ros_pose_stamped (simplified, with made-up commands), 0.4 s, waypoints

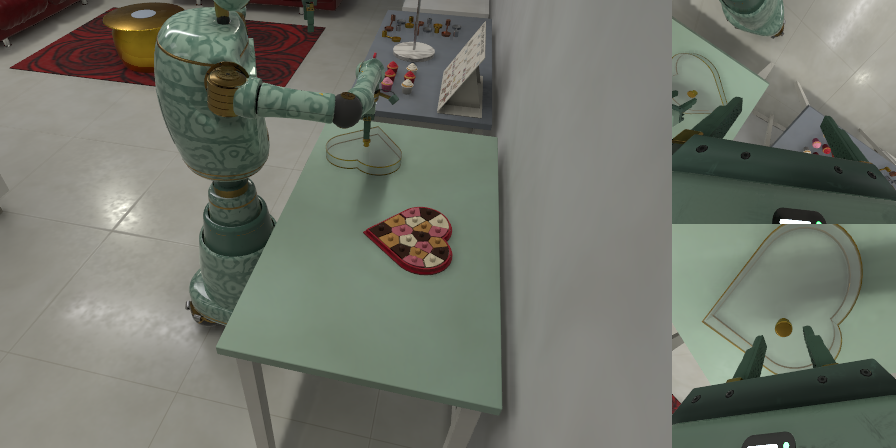R 488 -33 964, 0 -1 -100, -27 -96 1, 52. L 334 300 1220, 0 0 -100, 0 100 0, 110. Base. Camera 149 -1448 1842, 12 73 -67, 99 -16 1
right_pose: {position: {x: 0.4882, y: -0.0334, z: 0.9638}, orientation: {x: 0.991, y: -0.135, z: 0.000, w: 0.004}}
right_gripper: {position: 0.0521}
left_pose: {position: {x: 0.3342, y: 0.2999, z: 1.2196}, orientation: {x: 0.000, y: 1.000, z: 0.001, w: 0.001}}
left_gripper: {position: 0.1100}
base: {forward: 0.0000, left: 0.0000, turn_left: 0.000}

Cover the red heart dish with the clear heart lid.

right_pose: {position: {x: 0.4880, y: -0.0344, z: 0.9264}, orientation: {x: 0.991, y: -0.135, z: -0.001, w: 0.005}}
left_pose: {position: {x: 0.3342, y: 0.2999, z: 1.2195}, orientation: {x: 0.000, y: 1.000, z: 0.001, w: 0.001}}
